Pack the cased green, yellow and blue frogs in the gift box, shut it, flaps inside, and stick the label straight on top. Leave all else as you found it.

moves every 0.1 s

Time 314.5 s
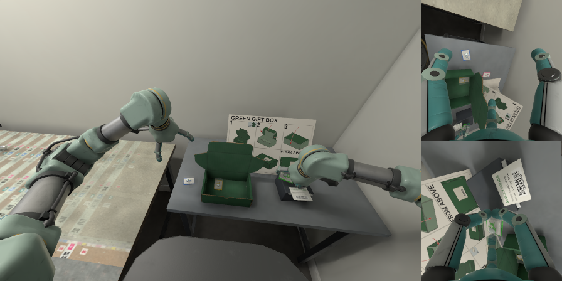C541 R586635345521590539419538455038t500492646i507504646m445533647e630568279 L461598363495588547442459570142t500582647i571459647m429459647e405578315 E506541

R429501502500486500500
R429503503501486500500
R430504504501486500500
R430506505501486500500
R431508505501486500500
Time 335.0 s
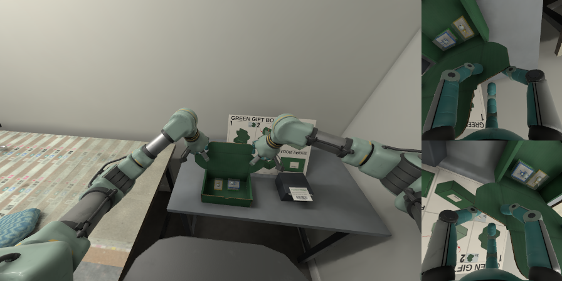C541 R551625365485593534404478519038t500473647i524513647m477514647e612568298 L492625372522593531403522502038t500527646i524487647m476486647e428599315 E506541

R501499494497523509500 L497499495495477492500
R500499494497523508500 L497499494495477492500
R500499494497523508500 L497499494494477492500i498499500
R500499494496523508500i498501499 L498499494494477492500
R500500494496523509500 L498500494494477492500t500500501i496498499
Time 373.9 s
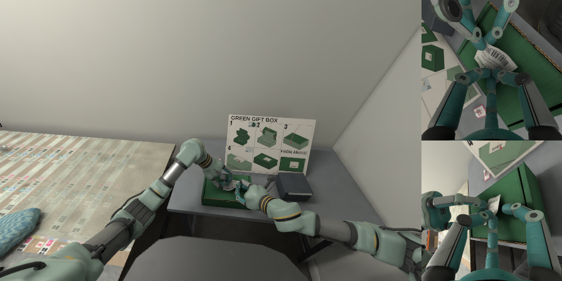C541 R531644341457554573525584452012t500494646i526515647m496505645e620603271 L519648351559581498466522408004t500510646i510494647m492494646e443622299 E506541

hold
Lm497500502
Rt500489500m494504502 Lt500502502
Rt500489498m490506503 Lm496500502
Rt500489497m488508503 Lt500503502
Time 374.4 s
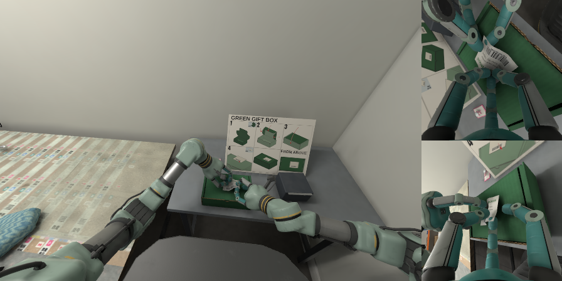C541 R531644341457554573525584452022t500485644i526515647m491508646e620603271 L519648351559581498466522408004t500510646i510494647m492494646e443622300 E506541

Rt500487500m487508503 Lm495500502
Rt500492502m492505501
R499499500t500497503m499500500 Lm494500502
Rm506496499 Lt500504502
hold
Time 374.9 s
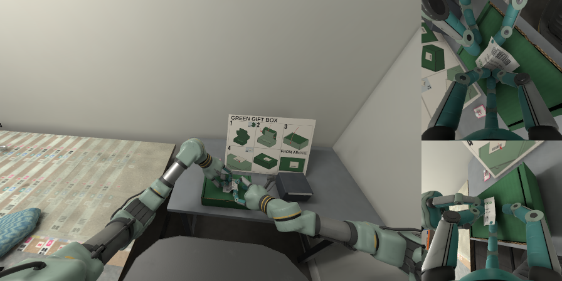C541 R531644341457554573525584452033t500477646i526515647m484513647e620603271 L519648351559581498466522408004t500510646i510494647m492494646e443622300 E506541

Rm504497499 Lt500505502m493500502
hold
hold
R505500497 Lt500505502m493500503
R511500493 Lm492500503
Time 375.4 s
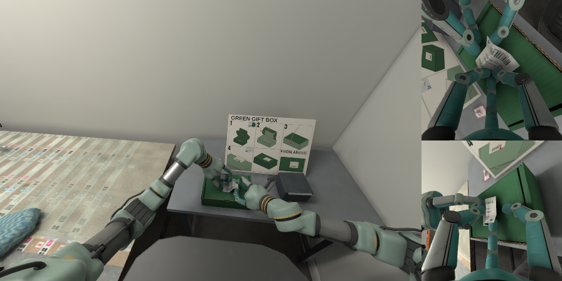C541 R532644341457554573525584452029t500477647i526515647m488510646e620603271 L519648351559581498466522408004t500510646i510494647m492495646e443622299 E506541

R515500487 Lt500506503
R515499483500499500500
R513497482495495499500m504498498
R510495483489491497500 Lm492499503
R507493485485488496500m506498498
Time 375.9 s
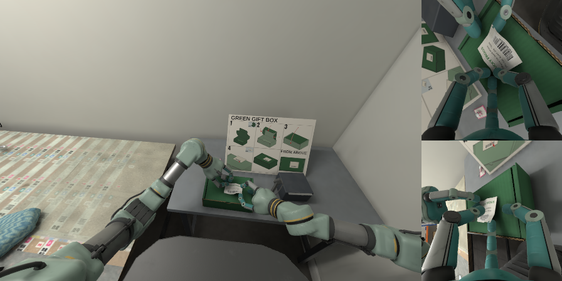C541 R536644335454559567529581449032t500477647i526515647m483510649e626598267 L519647351559581498467522408007t500512647i510494647m490496646e443622299 E506541

R506493486483486495500m506498498 Lm493498503
R506493486482486495500
R505494488483487496500m503498499
R503499495487491497500
R502505501m502498500 Lt500504501m492497504
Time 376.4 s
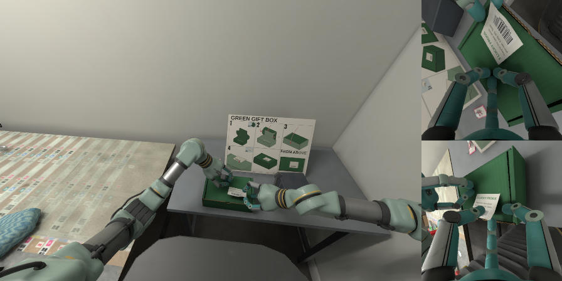C541 R539643330449573545542567439028t500477647i526515647m488507647e630581275 L519647351559581498467522408006t500512647i510494647m491496646e443622300 E506541

R500508503m502498499
R499508502499499500500m503498499 Lt500503501
hold
R499503500i501501500m502499499 Lm491496504
Ri503503501m502499500
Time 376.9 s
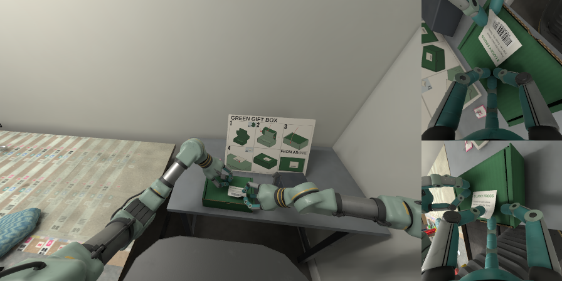C541 R539646331448574543543566438024t500477647i525513646m491505646e629580277 L519647351559581498467522408006t500512647i510494647m491496646e443622300 E506541

R499501500i504505501m502499499 Lm491496504
Ri506508502 Lt500502502m491495504
Ri508510503
Ri509511503
Ri509512503 Lm490496504
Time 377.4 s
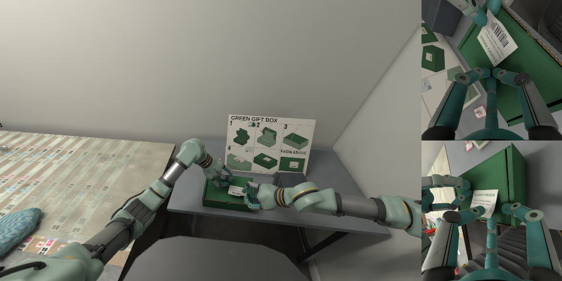C541 R539645331448574543543566439024t500477647i526515647m493504645e629580277 L519647351559581498466522408005t500510647i510494647m491495646e443622300 E506541

Ri509513503
Ri509513503
R501501499 L498501500498501501500t500504501
R501499499i509511502 L497493501495502501500e504492509
R501498501501499500500 L493486501493503501500
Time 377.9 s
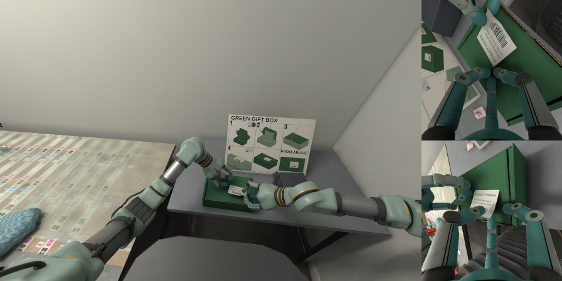C541 R538645331448574543544566439025t500477647i526517647m493504645e629580277 L519647351558581495465519408009t500513648i510494647m489493647e443621300 E506541

R499498503504498500500i508509501 L487478501t500501500m490497504
R498499506507496500500i508506500 L482478500t500498499
R496501508509495499500i507501499 L479482499t500497499m505502498
R495501509509495499500i505496499 L481489499m508503497
R494501510510495499500i501492499 Lm508503497
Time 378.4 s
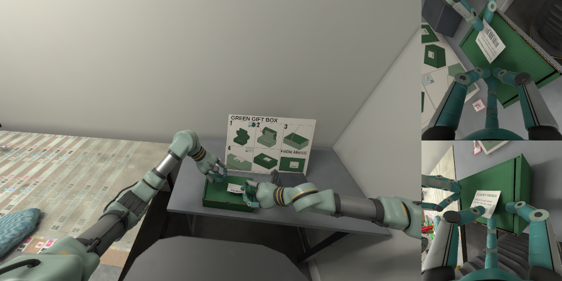C541 R537645334446570547548571448029t500477647i532517646m493504645e629581276 L512640351558581491464516408008t500511647i510494647m487493648e438617303 E506541

R494500510510495500500i495492500
R495500509510495500500i494498500 L498498499m502501499
R496499507508496500500i495502500
R497499504
hold
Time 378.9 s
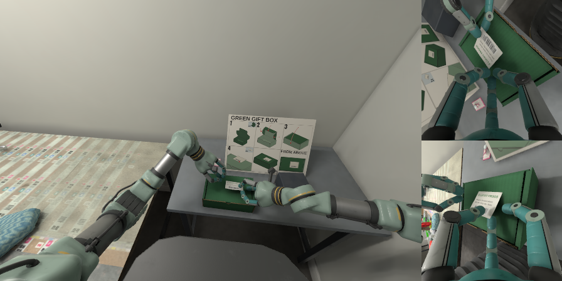C541 R536645337443565551550576459025t500477647i526515646m493504645e628584276 L511640351558581491464516408006t500511647i510494647m490495647e437617303 E506541

R498500500
hold
hold
hold
R500499499500498500500 L513495495504500500500
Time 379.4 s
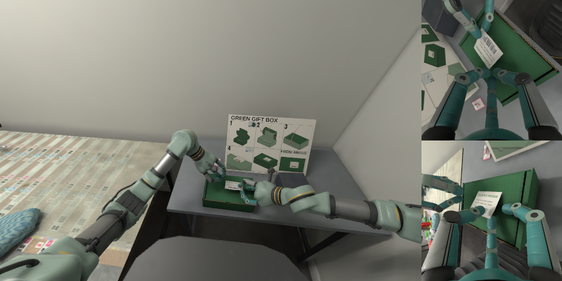C541 R535645337443565551550576459024t500477647i526515646m493504645e627585276 L511640351558581491464516408006t500511647i510494647m490495647e437617303 E506541

R499499499500497500500 L526492491507500500500
R500498499500496500500 L536493488507500500500e527507496
R499498498500496500500 L536498488
L526507491
L514513495
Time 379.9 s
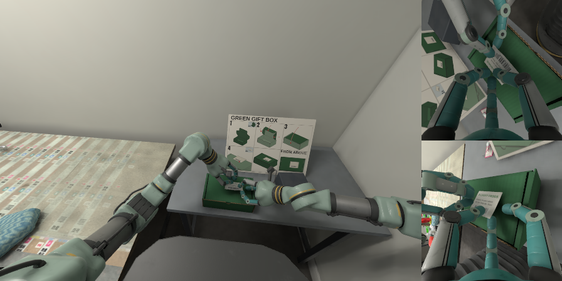C541 R535645337441565548552576461024t500477647i526515646m493504645e627582277 L523640347558582496464522409006t500511647i510494647m490495647e445619302 E506541

L504516497
R498499499 L500515498
L499513499
L499511499
L499510499
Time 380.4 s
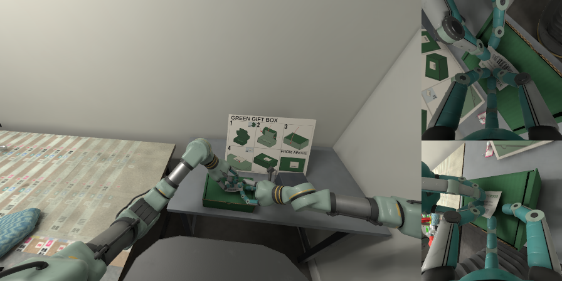C541 R535645337441565548552576461024t500477647i526515646m493504645e628582277 L524646347558582496464522409006t500511647i510494647m490495647e447622299 E506541

L499508499
L499506499
L499506499
hold
Rm500499500 Lt500503501m498500501
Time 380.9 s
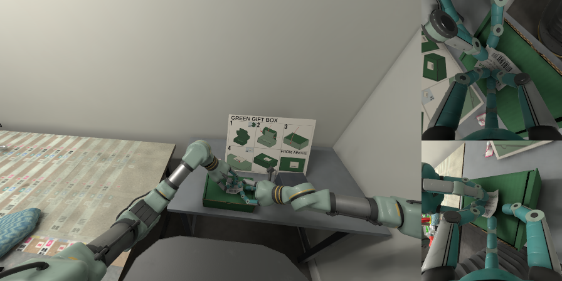C541 R535645338441565548552576461025t500477647i526515646m492505646e628582277 L525648347558581497464522409003t500508645i510494647m493495646e447622299 E506541

Lt500504502m497500501
hold
Lt500505503m496500502
Lm495500502
L499504499t500506503
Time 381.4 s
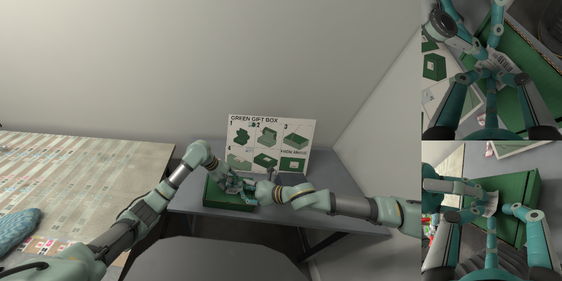C541 R535645338441565548552576461025t500477647i526515646m492505646e628582277 L525648347558581497464522409003t500508645i510494647m493495646e447623299 E506541

L499506499t500507503m494499502
R500498499
R501497498 L499507498t500508504m493499503
R503495497
R503494496 Lt500509504
R504493495 L499507498500499501500m492499503
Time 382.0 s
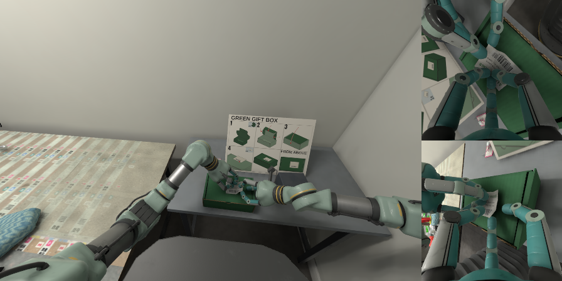C541 R536645337441565548552576461027t500477647i526515646m490506648e628582277 L525648348559581497464522409003t500509645i510494647m493495646e447623299 E506541

R504493494500499500500m503497498 Lt500510505
R504494495t500499500m502499499 Lm491499504
Lt500511505
Rt500499500 Lm490499504
Rt500499500 Lt500512505
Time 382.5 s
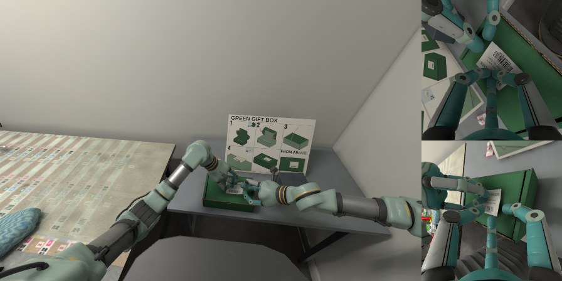C541 R538643336441565548553576462025t500476647i526515646m493504646e630580276 L525648348559581497465523409003t500509646i510494647m493495646e447623299 E506541

L499507498m489498504
Lt500512505
R500499498 Lt500513505
R502499491498500497500 Lm488498504
R504499482496500494500
R506499476494500492500 Lt500514506
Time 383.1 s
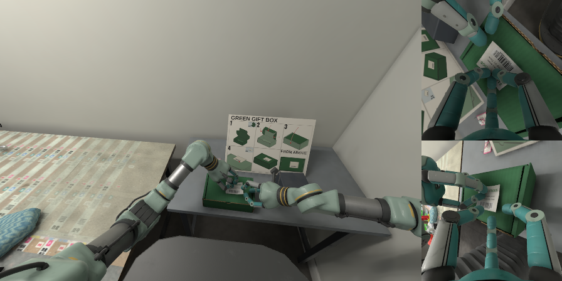C541 R538643333443568546555573460026t500476647i526515646m493504646e630579275 L525648348559581497465523409004t500510646i510494647m492496646e447623299 E506541

R507500475493500492500 Lm488497505
R505504481495500494500 L498511497499501501500m487497505
R502508489 L498514497t500514505
R500511496 L498514496499501502500m487496505
R499510499 L498514497498501502500t500515505
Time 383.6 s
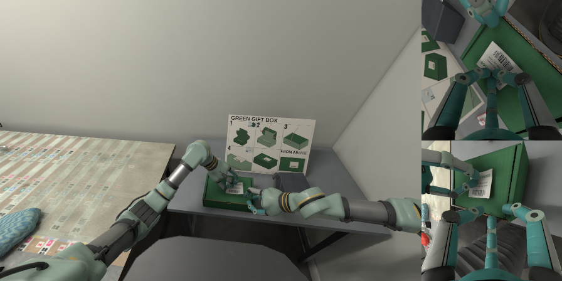C541 R540646327447574542560567456025t500476647i526515646m493504646e631577275 L525648348559581497464523409004t500510646i510494647m492495646e447623299 E506541

R499507500 L494514499495501502500
R499504500i501502501 L490513501492500502500m486496505
Ri502506503 L486513502493500502500e499498502
Ri503510504 L483513503m484496506
Ri504513504 L483513502
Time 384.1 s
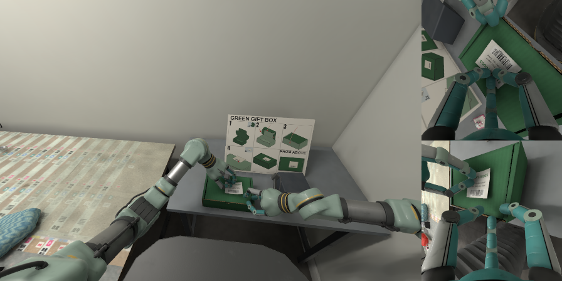C541 R540647327448574543560568457023t500476647i524511646m493504646e630578276 L522648349560580491464517408005t500511646i510494647m493494646e446621301 E506541

Ri506517504 L487513501m483497506
Ri507520503 L499513499499500503500
Ri509522502 L510513498m482499506
Ri510523501 L520513496
Ri511522501 L528513495m481498506
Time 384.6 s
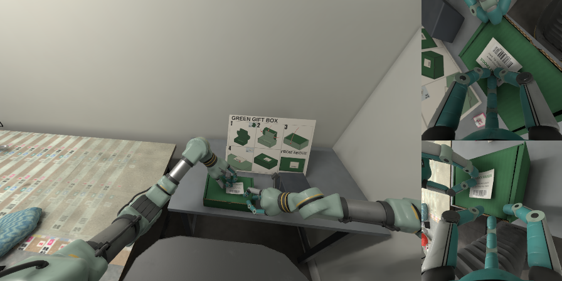C541 R541646328448574543560568457027t500476647i527518646m493504646e632578276 L525648350559581491464516408007t500514647i510494647m492496646e449620303 E506541

Ri510519501 L532514493t500510505
Ri509515502 L530515493
Ri507512503 L525515493t500508505m482493507
Ri505508503 L520515494t500508504m482492507
Ri503506504 Lm482491507
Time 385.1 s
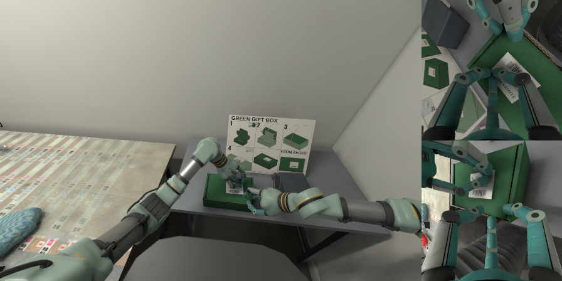C541 R541646328448574543560567457026t500476647i526516646m493504646e631578276 L534648349558581491464516408005t500512648i510494647m491498646e456619304 E506541

Ri503505504 Lt500509503
R501505500i503505504 Lt500508503m482490507
Ri504506503 Lm481489507
Ri505509502
Ri506511500 Lt500508503m481488508
Ri507513499 L505513494t500507503m480488508
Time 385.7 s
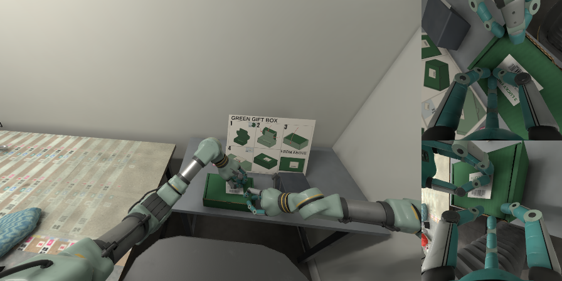C541 R541646328448574543560567457025t500476647i526513647m493504646e631578276 L535648349558581491464516408005t500511647i510494647m492497645e457619303 E506541

Ri508515499 L508510492
Ri507516500 L508509484498500500500t500507503m479488508e505510489
Ri506517502 L506509472
Ri505516503 L502513467m479491507
Ri501513503 L499519472t500505502m481494506
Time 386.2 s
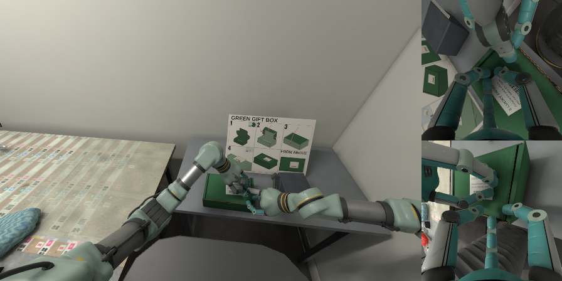C541 R540646327447574543560568457025t500476647i526515644m493504646e631578275 L536648342559580491464516408014t500513648i510494647m491482648e456622299 E506541

Ri498511503 L498521482t500503501
Ri496510503 Lt500504501m481505505
Ri496510503 L494519493m481510505
Ri498511503 L484518495t500508503m481513505
Ri501512503 L474518497t500509504m480516505
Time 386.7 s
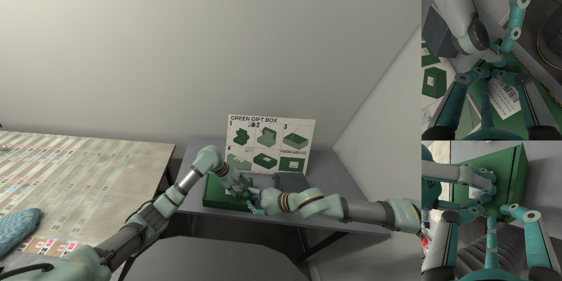C541 R540646328448574543560568457023t500476647i522514647m493504646e630578275 L535649340561579492465517408011t500508644i510494647m493479647e453624297 E506541

Ri504514503 L464517498m480519505
Ri510514502 L459517501m482518504e476505494
Ri512515501 L456517503t500511505m482520503
Ri511513500 L461517503t500511505m481521502
Ri503497499 L472518501t500510505m481522501
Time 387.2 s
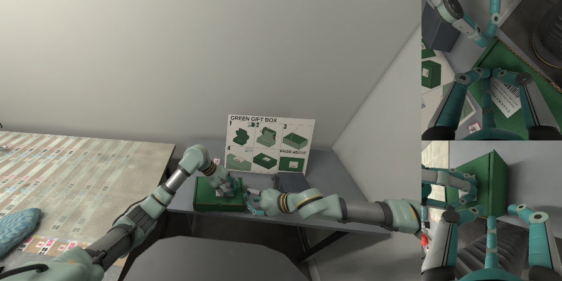C541 R540648327448574542560567456032t500476647i530526647m493504646e630579276 L523648341561578490464516408010t500510645i510494647m494483648e444625296 E506541

Ri498491499 L481515500m481522501
Ri496491499 L485509499500500505500t500509505m481523500
R499491500 L483499500m481524500
R498476500 L479488500m481525499
R498470499 L479484500t500505503m482522499
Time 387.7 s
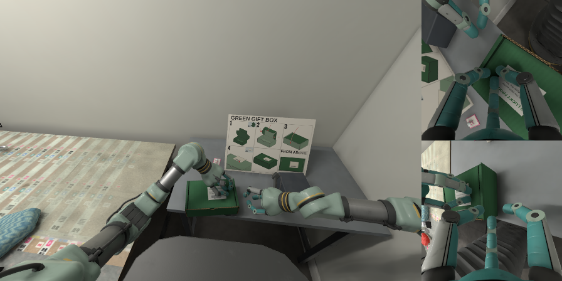C541 R540644327447574542560567456026t500476647i527516647m493504646e631577275 L517646340558581490464515408014t500519650i510494647m485504646e439624297 E506541

R499476498i499499500 L486486499t500498500m484515499
Lt500493497m492504500
Lt500493497m500499500
Lm504497501
Lt500498499m507495501
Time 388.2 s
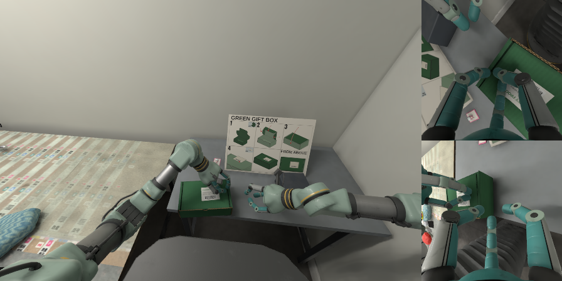C541 R540640326447574542560567456026t500476647i526515646m493504646e632573275 L515644340558581490464515408017t500511647i510494647m475509647e436622298 E506541

Lm508495500
Lm508495500
Lm508496499
Lm508496499
Lm507497498
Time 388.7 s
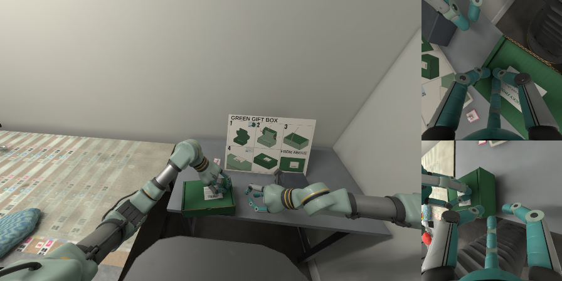C541 R540640326447574542560567456026t500476647i526515646m493504646e632573275 L515644340558581490464514408008t500511647i510494647m485501647e436622298 E506541

Lm506497499
Lm505497499
Lm504497499
hold
Lm503498499
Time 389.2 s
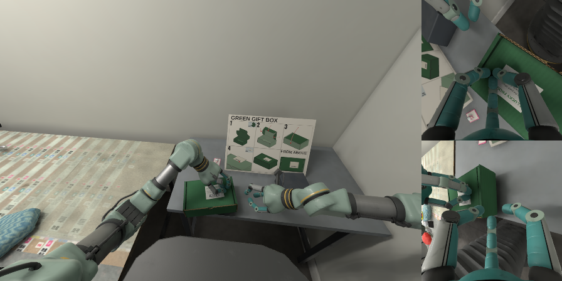C541 R540640326447574542560567456026t500476647i526515646m493504646e632573275 L515644340558581490464514408005t500511647i510494647m490497646e436622298 E506541

Lm502497500
hold
Lm501498500
hold
hold
hold
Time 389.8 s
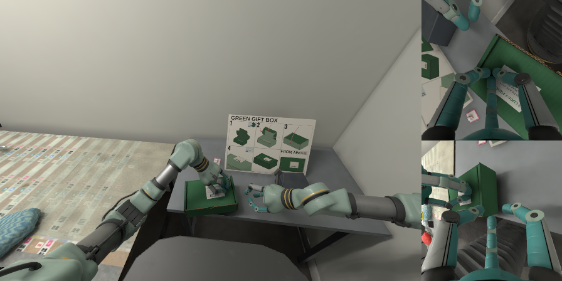C541 R540640326447574542560567456026t500476647i526515646m493504646e632573275 L515644340558581490464514408006t500511647i510494647m491494646e436622298 E506541

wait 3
L499499499
L500502499500500502500
L502505500499500504500
L504507500499500506500m500500499
L505507500499500506500m500501500
L507505501500501504500e515497505
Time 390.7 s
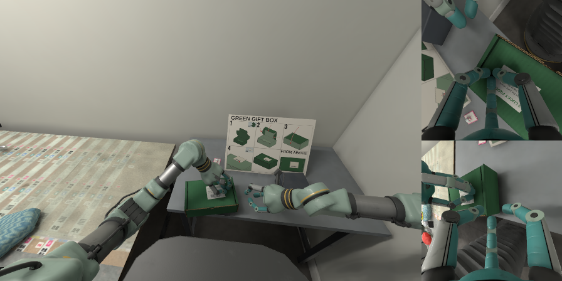C541 R540640326447574542560567456026t500476647i526515646m493504646e632573275 L516646340553584489463511408006t500511647i510494647m491494646e438621299 E506541

L509502503500502502500e517497505
L514500506500504501500
L518499509500506500500
L521499510500507500500m500499500
L522498511500507500500
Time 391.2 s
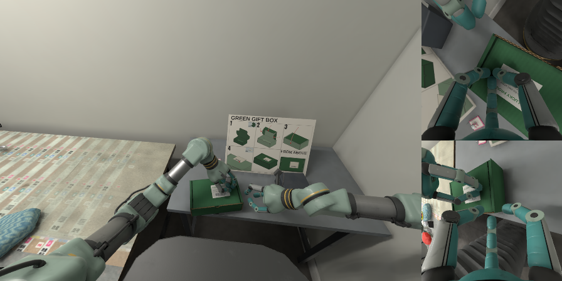C541 R540640326447574542560567456026t500476647i526515646m493504646e632573275 L522647343551585485457510410006t500511647i510494647m491495646e446619303 E506541

L522498511501507500500
L522498511501507500500
R498498499 L522498511501507500500
L521498510500506500500
L517498508500505500500
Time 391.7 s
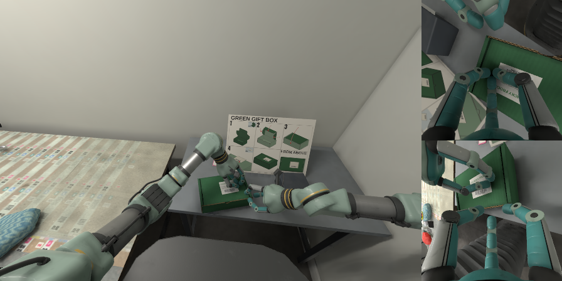C541 R540640326447574542560567456026t500476647i526515646m493504646e632573275 L531647348549585481448510415006t500511647i510494647m490495646e457613307 E506541

L512499505
L506498503501502500500
hold
L500498500
hold
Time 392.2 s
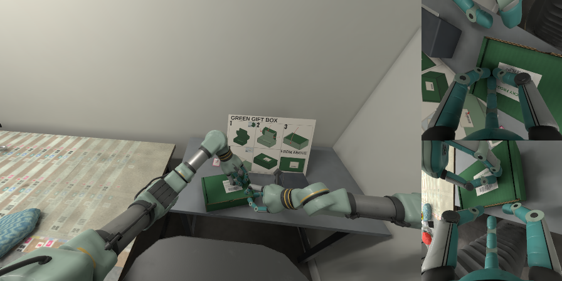C541 R540640326447574542560567456026t500476647i526515646m493504646e632573275 L535647350548585479446510417006t500511647i510494647m491495646e461610309 E506541

Lm500499501
hold
hold
hold
L499498498
hold
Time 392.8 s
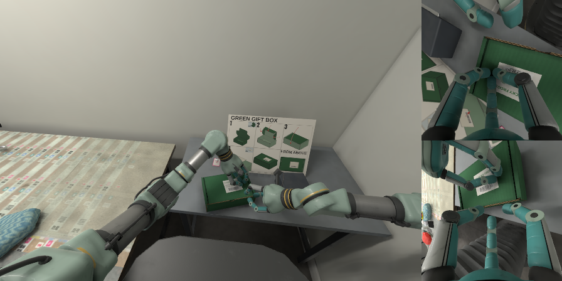C541 R540640326447574542560567456026t500476647i526515646m493504646e632573275 L535647350548585479446511417006t500511647i510494647m491494647e461610309 E506541

hold
Lm500499500
Lm500499499
hold
hold
R502507519
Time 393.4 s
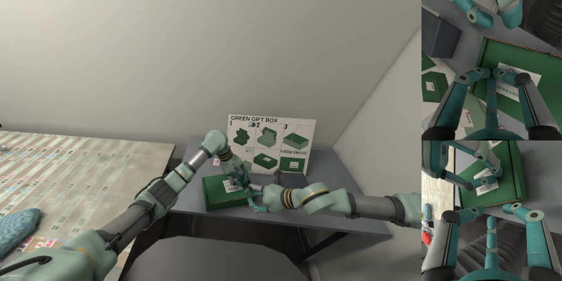C541 R540640327447574542560567456026t500476647i526515646m493504646e632573275 L535647349548585479446511417006t500511647i510494647m491494646e461610309 E506541

R505514536
R505517537
R503515522 Lm500501500
R501512507
R499509500
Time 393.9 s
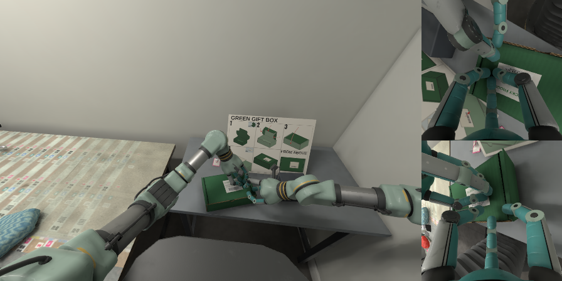C541 R542646337447574542560567456025t500476647i526514646m493504646e628574279 L535647349548585479446510417006t500511647i510494647m490494646e461610308 E506541

R499506499
Ri501503501
Ri502506502 L500499501m501502500
Ri504510503 L502498503
Ri506514504 L504498504
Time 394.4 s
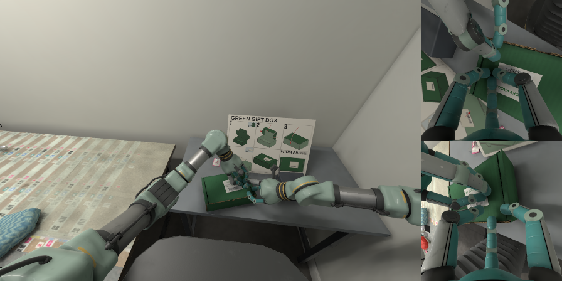C541 R542647338448574543560567457024t500476647i524512645m493504646e628575280 L535647350548585479446510417006t500511647i510494647m490496647e462610309 E506541

R498502498499500500500i506516504 L505497505
Ri507517504 L506497505
Ri509518503 L506498505
Ri510519503 Lm500499500
Ri511519502
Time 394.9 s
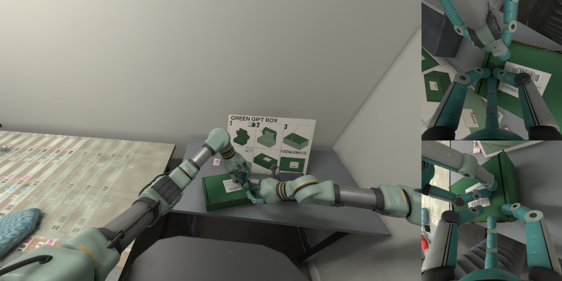C541 R542646338448574543560568457025t500476647i525515647m493504646e628574280 L538647352548585479446510417006t500511647i510494647m490495647e465607311 E506541

Ri512519502
Ri513519502 L499499500
hold
Ri513518502
Ri512517502
Ri512516502 L499497500
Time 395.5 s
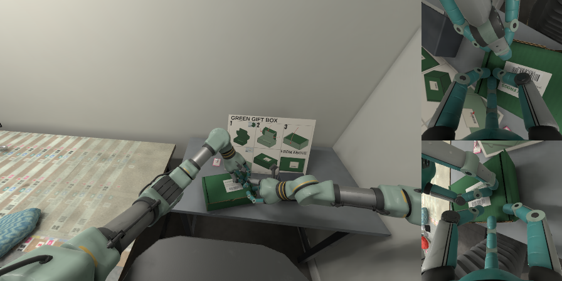C541 R542646338448574543560568457026t500476647i527516646m493504646e628574280 L538647353548585479446511417006t500511647i510494647m490495647e465607311 E506541

Ri511515503 L499493500
Ri509514503 L497492500500495499500
Ri508512503 L493494500500486497500e487516491
Ri507512503 L489499501501477496500
Ri507511504 L487501501501472495500
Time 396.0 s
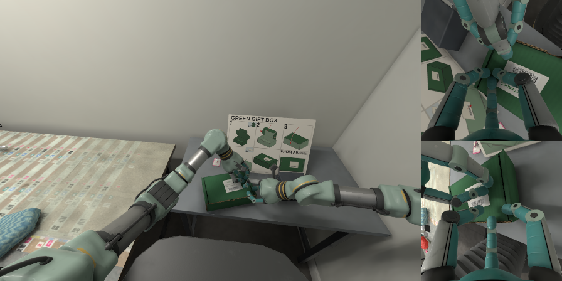C541 R542646338448574543560567457025t500476647i526515646m493504646e628574280 L536645353553584488460512409006t500511647i510494647m490495647e462611309 E506541

L487501501501470495500
L487501501501470495500
Ri509513503 L490502501501475496500
Ri509514502 L493505501501484497500
Ri510515501 L496507500
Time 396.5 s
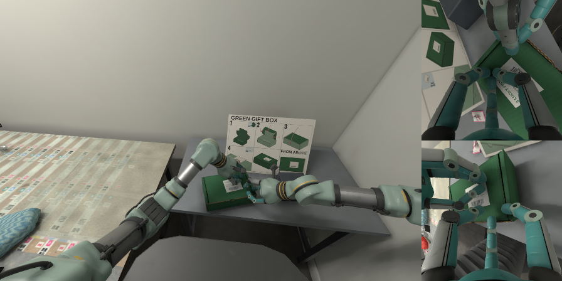C541 R542646338448574543560567457025t500476647i526514647m493504646e628574280 L533647355558581509494515401006t500511647i510494647m490495647e454621300 E506541

Ri511516501 L498508500
Ri511517501 L494507498
L488505496
Ri510517503 L484501496t500501500m497500501
Ri508515503 L486495497m495500502
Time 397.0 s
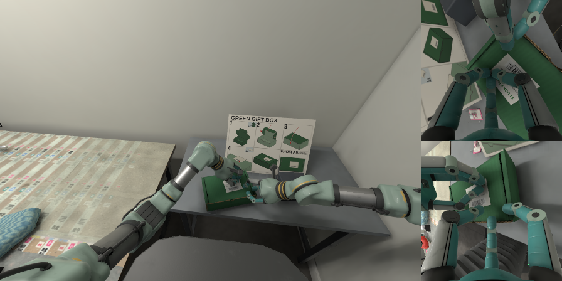C541 R542646338447574543560568457026t500476647i527515646m493504646e628574281 L530648354559580510495516401003t500509646i510494647m494494645e451623298 E506541

Ri505514503 L496492491t500503501
Ri503513503 L510493480m495500502e507505493
Ri502512503 L517497474t500500501m498500501
Ri502512503 L516502478m501500500
Ri503512504 L510505487t500499500
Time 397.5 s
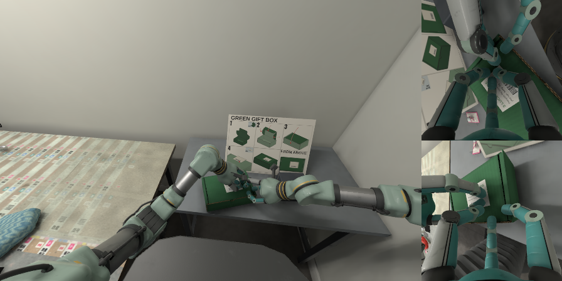C541 R542646338448574543560568457024t500476647i524514646m493504646e628574280 L533647347559581509495515401007t500511647i510494647m489494647e452625295 E506541

Ri504512504 L504507495
Ri507513503 L495507497
Ri509514502 L485505496
Ri511515501 L476504494t500501500
Ri512516500 L469504493m495501501
